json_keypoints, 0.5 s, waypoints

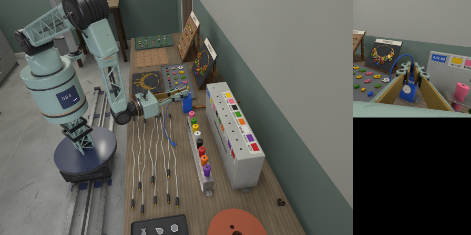R 790 321 129, 40 92 -2, 92 -40 0, 11. Camera 1434 -450 844, -51 55 -66, 77 63 -7
{"arm": {"points": [742.9, 210.5, 131.9, 776.2, 326.8, 129.0, 804.7, 314.5, 129.1]}}

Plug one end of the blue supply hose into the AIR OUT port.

{"arm": {"points": [743.3, 211.4, 120.9, 781.6, 325.4, 115.5, 800.0, 317.5, 115.6]}}
